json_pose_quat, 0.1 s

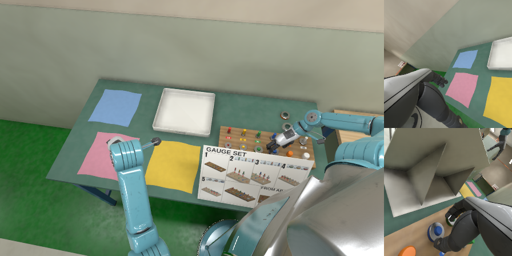R 186 -449 928, 1 -1 -100, 55 84 0, 55, tips 15 12 124, 21 82 126, 4 82 125. L 559 83 1191, 0 0 -100, -100 0 0, 96, tips 15 12 123, 21 -106 124, 4 -106 125. Base. Camera 201 138 1834, 35 -38 -86, -75 -66 -2
{"right": {"position": [0.186, -0.449, 0.928], "rotation": [0.005, 0.286, 0.958, -0.003], "gripper": 0.055, "thumb": [0.015, 0.012, 0.124], "index": [0.021, 0.082, 0.126], "middle": [0.004, 0.082, 0.125]}, "left": {"position": [0.559, 0.083, 1.191], "rotation": [0.000, 0.707, -0.707, 0.000], "gripper": 0.096, "thumb": [0.015, 0.012, 0.123], "index": [0.021, -0.106, 0.124], "middle": [0.004, -0.106, 0.125]}, "base": [0.000, 0.000, 0.000]}

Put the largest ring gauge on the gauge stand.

{"right": {"position": [0.189, -0.470, 0.945], "rotation": [0.005, 0.328, 0.945, 0.001], "gripper": 0.070, "thumb": [0.015, 0.004, 0.124], "index": [0.021, 0.089, 0.126], "middle": [0.004, 0.089, 0.125]}}
